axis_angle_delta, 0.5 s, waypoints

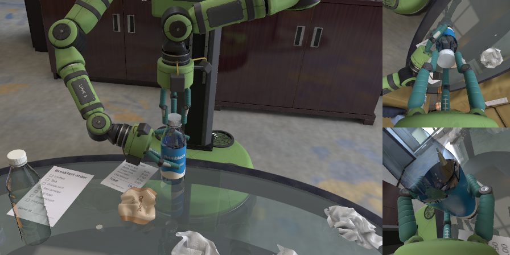R 444 6 72, 4 96 -26, 100 -4 0, 85. L 456 -14 199, 0 0 -100, 30 95 0, 38. Camera 1234 90 666, -84 -6 -54, -11 99 5

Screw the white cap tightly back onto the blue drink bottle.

right position: -0.1 -0.1 0.0; rotation: 0.01 -0.01 1.00 1.5; gripper: 10.2
left position: -0.1 0.0 -0.2; rotation: 0.12 0.23 -0.97 1.5; gripper: 7.2
